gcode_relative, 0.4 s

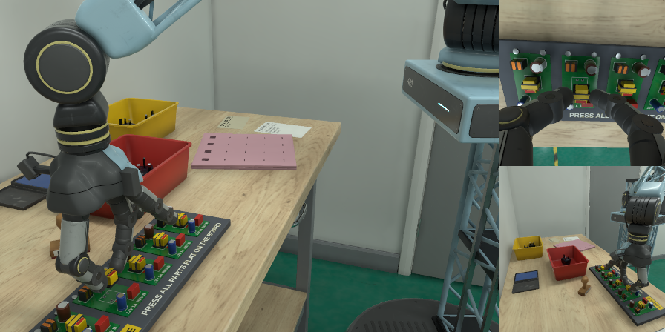R 712 449 66, -2 -3 -100, -31 -95 3, 18, tips 0 -23 176, 30 124 157, 0 19 178, -30 125 157. Camera 507 962 431, 2 -92 -39, -100 -2 0

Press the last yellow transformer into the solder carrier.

G91 G1 X0.0 Y0.9 Z-17.5 A0.2 B-0.2 C0.0 S3.2
